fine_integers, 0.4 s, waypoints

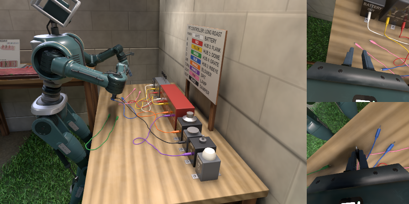R 318 21 66, -29 15 -95, 43 90 1, 11. L 450 307 131, 41 -1 -91, -1 -100 1, 26. Base. Camera 342 -1267 579, 17 90 -40, 98 -18 1
31850,2055,6567,-6217,-27525,-1134,1062,44983,30706,13110,30634,-147,6588,2566,0,0,0

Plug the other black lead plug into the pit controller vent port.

35667,-4397,8237,-11538,-25732,-2011,0,44984,30701,13121,30636,-146,6594,2566,-1,-18,0
